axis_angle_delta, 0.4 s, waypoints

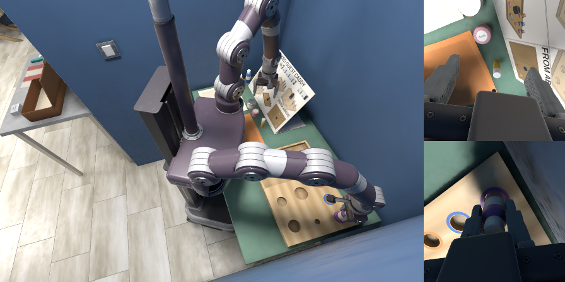R 610 -140 76, 11 1 -99, 10 -99 0, 32. L 212 383 179, 0 0 -100, 100 0 0, 94. Base. Camera 193 -451 973, -19 51 -84, 97 25 -7

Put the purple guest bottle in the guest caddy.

right position: 0.0 0.1 -0.9; rotation: -0.13 -0.95 0.27 0.1; gripper: 2.6
left position: 0.0 0.0 0.0
base: 0.0 0.0 0.0
